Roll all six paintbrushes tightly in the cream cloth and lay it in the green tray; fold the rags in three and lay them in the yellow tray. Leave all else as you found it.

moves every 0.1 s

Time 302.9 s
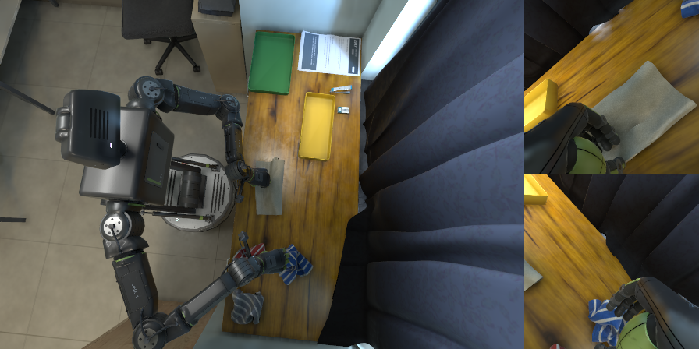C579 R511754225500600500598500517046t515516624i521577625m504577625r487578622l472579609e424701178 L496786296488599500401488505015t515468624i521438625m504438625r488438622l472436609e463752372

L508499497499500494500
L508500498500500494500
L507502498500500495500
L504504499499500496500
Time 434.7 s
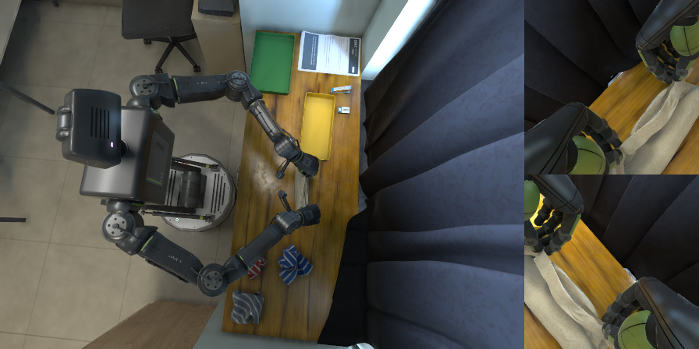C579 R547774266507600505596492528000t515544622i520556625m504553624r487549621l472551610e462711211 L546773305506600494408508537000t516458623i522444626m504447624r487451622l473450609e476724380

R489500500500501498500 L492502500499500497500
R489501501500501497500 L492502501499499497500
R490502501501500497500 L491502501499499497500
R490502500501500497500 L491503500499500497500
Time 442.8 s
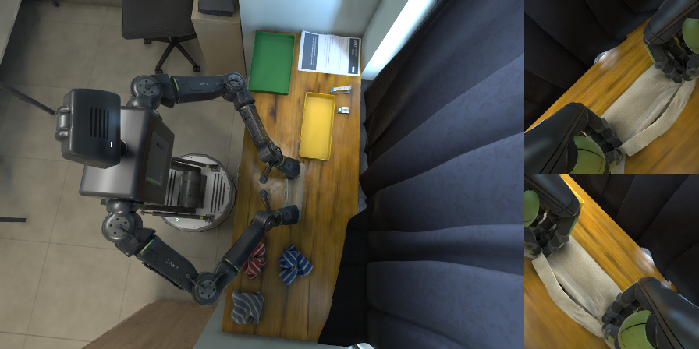C579 R529788267503600505598496521000t515544622i520556625m504553624r487549621l472551610e455719204 L529789306503600495406504533000t516458623i522444626m504447624r487451622l473450609e470734385

L499499500
hold
hold
hold
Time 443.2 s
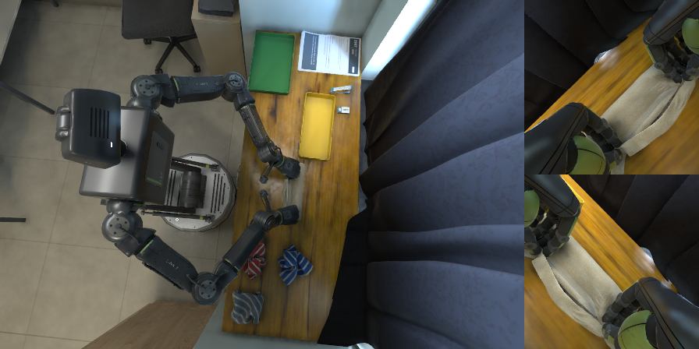C579 R529788267503600505598496521000t515544622i520556625m504553624r487549621l472551610e455719204 L529789306503600495406504532000t516458623i522444626m504447624r487451622l473450609e470734385

hold
hold
hold
hold
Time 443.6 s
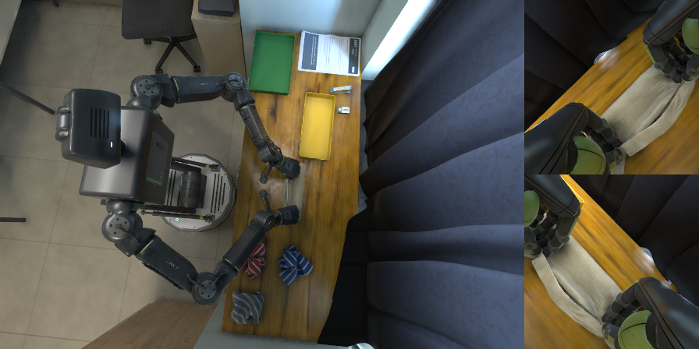C579 R529788267503600505598496521000t515544622i520556625m504553624r487549621l472551610e455719204 L529789306503600495406504532000t516458623i522444626m504447624r487451622l473450609e470734385

hold
hold
hold
hold
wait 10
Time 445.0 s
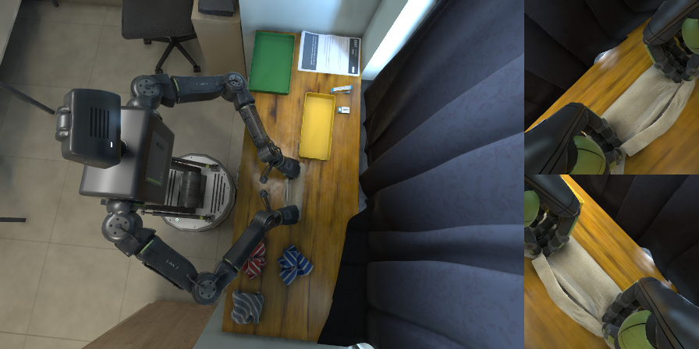C579 R529788267503600505598496521000t515544622i520556625m504553624r487549621l472551610e455719204 L529789306503600495406504532000t516458623i522444626m504447624r487451622l473450609e470734385

hold
hold
hold
hold
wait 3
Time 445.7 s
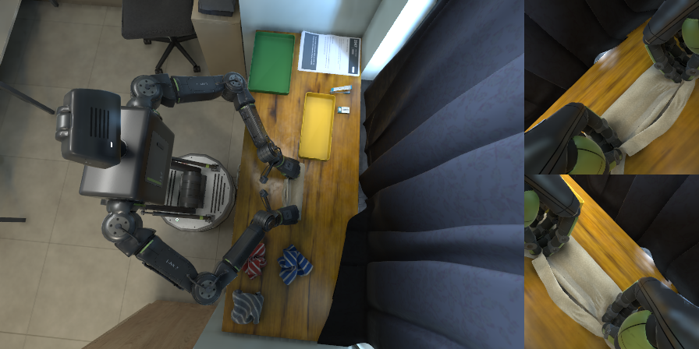C579 R529788267503600505598496521000t515544622i520556625m504553624r487549621l472551610e455719204 L529789306503600495406504532000t516458623i522444626m504447624r487451622l473450609e470734385

hold
hold
hold
hold
hold
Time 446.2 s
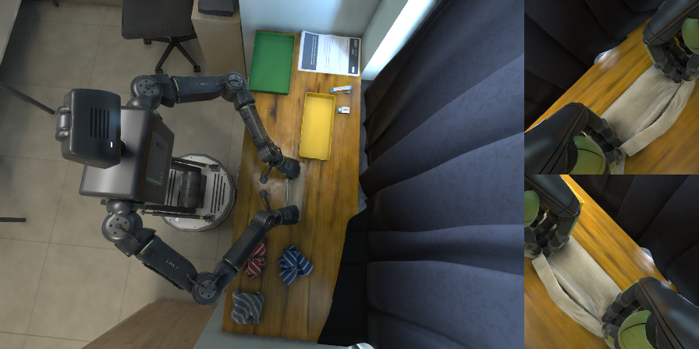C579 R529788267503600505598496521000t515544622i520556625m504553624r487549621l472551610e455719204 L529789306503600495406504532000t516458623i522444626m504447624r487451622l473450609e470734385

hold
hold
hold
hold
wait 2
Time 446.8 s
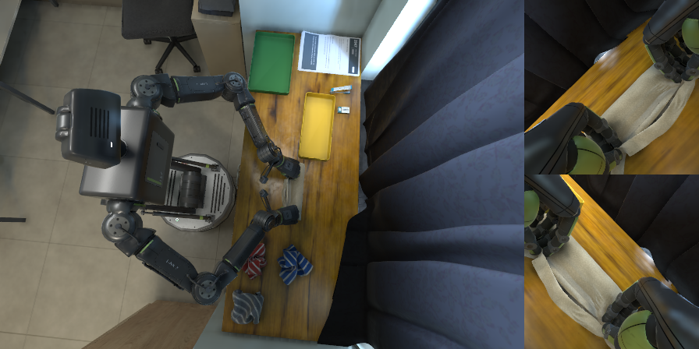C579 R529788267503600505598496521000t515544622i520556625m504553624r487549621l472551610e455719204 L529789306503600495406504532000t516458623i522444626m504447624r487451622l473450609e470734385

hold
R499500501 L499501500
R499501501 L499502500
R499502501 L499502500
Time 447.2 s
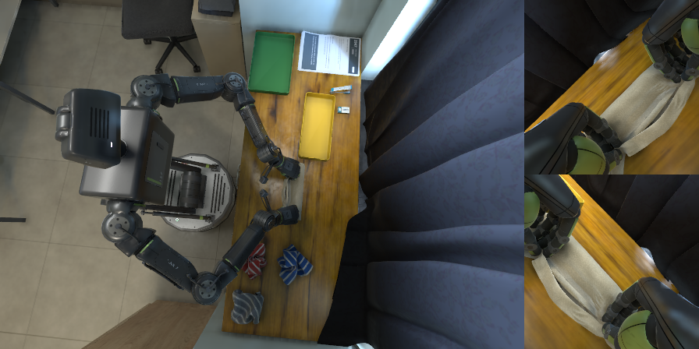C579 R529788267503600504598496521000t515544622i520556625m504553624r487549621l472551610e455720204 L529789306503600495406504532000t516458623i522444626m504447624r487451622l473450609e470734385

R499502501 L499501501
R499502500 L499502501
hold
L500502500500500501500
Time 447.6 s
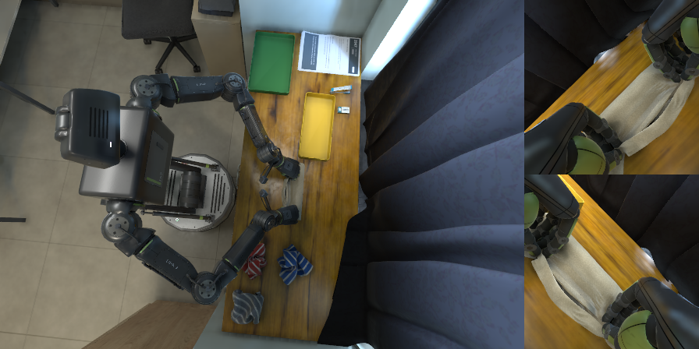C579 R529789267503600505598496521000t515544622i520556625m504553624r487549621l472551610e455720204 L529790306503600495406504533000t516458623i522444626m504448624r487451622l473450609e470734385

hold
hold
hold
Rt502511496i500490497m500498499r500502500l500502500 L498502501t501488495i499511496m500502499r500499500l500498500
R498503500t501501499i500497498m500502500r500506500l500505500 Lt500498499i499503499m500497501r500494500l500495500
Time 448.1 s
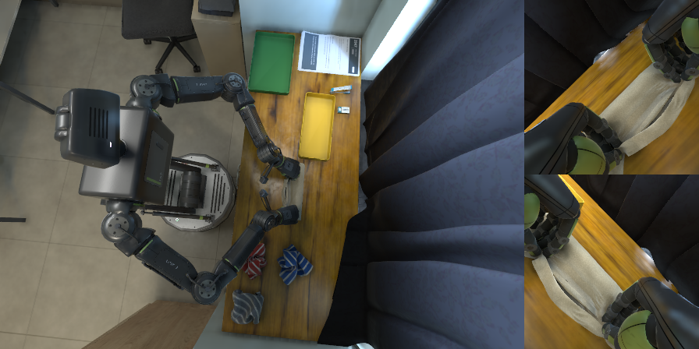C579 R529789267503600505598496521000t515544622i521556626m504553624r487550621l472552610e455720204 L529790306503600495406504533000t516458623i522444626m504448624r487451622l473449609e470734385

R497502500t500493502i500502500m500505501r500508500l500508500 L498502501t499506501i499498499m500495501r500493500l500490500
Rt500490502i500504500m500508501r500508500 L497502501t499509501i499496499m500493501r500490500l500491500
R497502500t500489502i500504500m500508501r500506500l500506500 L497501502t499509502i500495500m500492502
R496502500t500488502i500505500m500508501r500505500l500506500 L497501502t499511502i500495501m500492502r500495500l500495500
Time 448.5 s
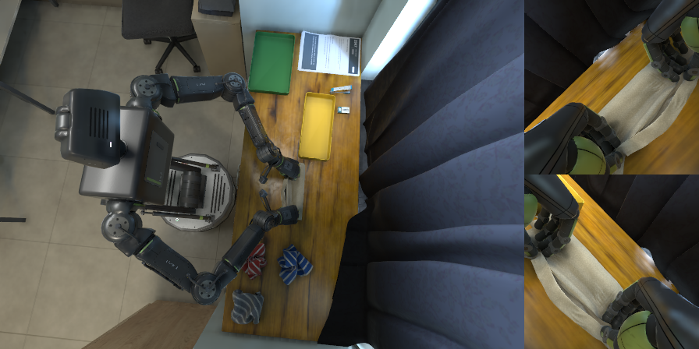C579 R528788267503600505598496521005t515539623i521559625m504559625r487559621l472560610e455720203 L528790306502600495406504533006t515462623i521441625m504441625r487441622l473439609e470735385

Rt500488502i500503500m500506501 L497502502t499511502m500494501
R496503499t500488501i500502500m500506501r500503500l500504500 Lt499512501i500498500m500494500r500497500l500496500
R496503499t500489501 L497503501t500511501
R496503499t499489501i500502500m501504500r500503500l500502500 L496502502t500511501i500498500m499495500r500497500l500497500
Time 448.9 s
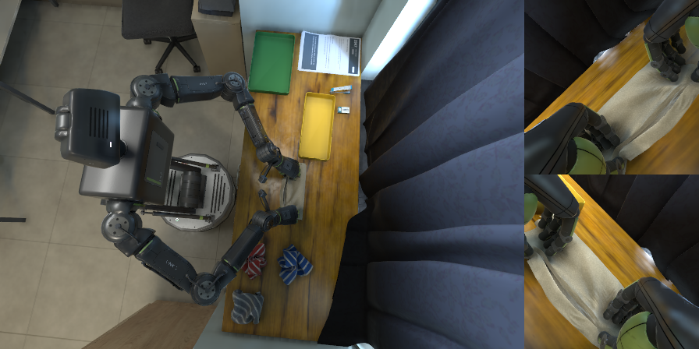C579 R528788267503600505598496521019t516530624i521563625m504565625r487563621l472565610e455720203 L528790306502600495406504533017t515469624i521438625m504435625r487437622l473435609e470735386

Ri500502500 L496502502t500510501
R497502499t499490501i500503500m500504500r500503500l500503500 L497503502t500510501i500497500m500499500r500497500l500497500
R496502499 L497503502m500501500
R496503499t499491501i500503500m500504500r500503500l500503500 L497502502t501509501i500497500r500497500l500497500
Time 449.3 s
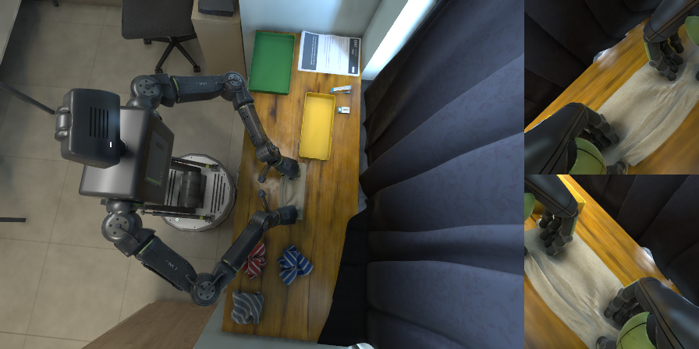C579 R527788267503600505598496521028t515524624i521566625m504569625r487566621l472568610e454720203 L527789306502600495406504533025t514474624i521435625m504432625r487434622l473432609e470735386

R496503499m500501500 L497502502
R496503499499500501500i500499500m500501500r500498500l500498500 L497502502t501508501i500497500m500498500r500497500l500498500
Rt500498500i500499500m500499500r500498500l500498500 L496503502501500501500
R497503499t500499500i500501500m499500500r500501500l500501500 Lt500507501i500497500m500497500r500497500l500497500
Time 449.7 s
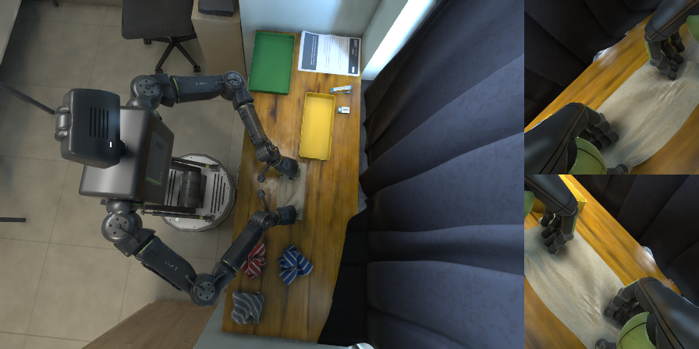C579 R526788267502600504598497521031t515522624i521567625m504570625r487566621l472568610e454719202 L527789307502600495405503532031t515478624i521432625m504432625r487431622l473430609e470735387

R496502499t500501500i500504500r500505500l501505500 L497502501
R496502499t500499500i500505500m500502500r500506500l501507500 L497502502t500507501i500497500m500497500r500497500l500497500
R497502499t500497501 L497502502t500506500
R497502499500500501500t500494501i500503500m500503500r500504500l500504500 L496502502t500507500i500497500m500497500r500497500l500497500
